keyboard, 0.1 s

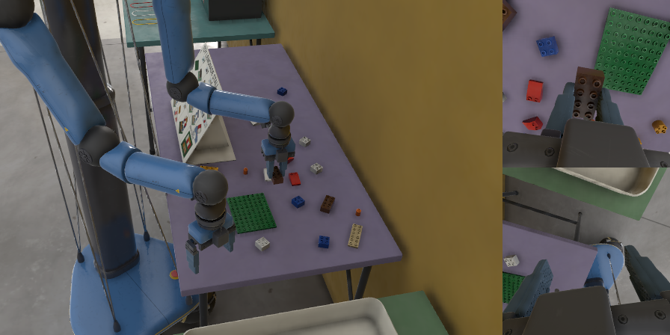R -56 968 807, 0 100 0, -75 0 -66, 94. L 122 1069 1237, 0 100 0, -96 0 -27, 30. Base. Camera 1969, 3 65 76, 100 -4 0

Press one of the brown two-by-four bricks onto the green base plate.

L> a18 r5 s15 x30
